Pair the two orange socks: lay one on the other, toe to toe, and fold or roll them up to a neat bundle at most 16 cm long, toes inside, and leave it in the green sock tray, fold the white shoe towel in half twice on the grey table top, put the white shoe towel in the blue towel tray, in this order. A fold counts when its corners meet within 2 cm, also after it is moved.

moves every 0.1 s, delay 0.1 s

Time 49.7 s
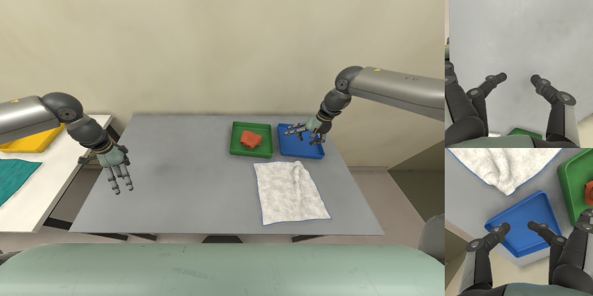C553 R602636364502600504417500556030t500476645i523601631m500523646r477601631e618540296 L400637326499600500467500594042t500530645i523398629m500471647r477397629e357544270 E500553

B472433499
B472434500
B473435499
B473436499
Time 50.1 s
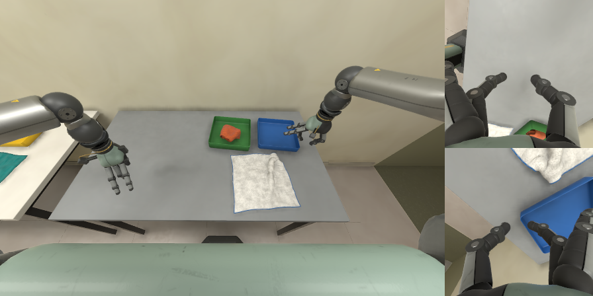C553 R602636364502600504417500556030t500476645i523601631m500523646r477601631e618540296 L400637326499600500467500594042t500530645i523398629m500471647r477397629e357544271 E500553

B474439499
B475441500
B477444500
B479448500
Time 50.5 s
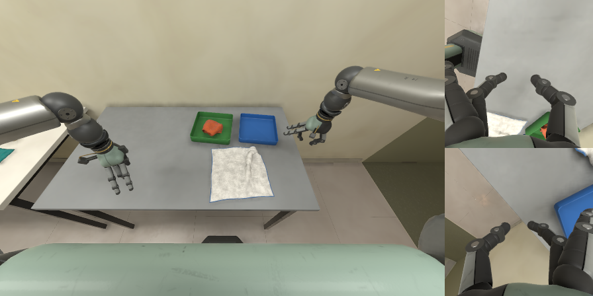C553 R602636364502600504417500556030t500476645i523601631m500523646r477601631e621540295 L399636326499600500467499594042t500530645i523398629m500471647r477397629e360544269 E500553

B480453499
B482459499
B485464500
B488470500
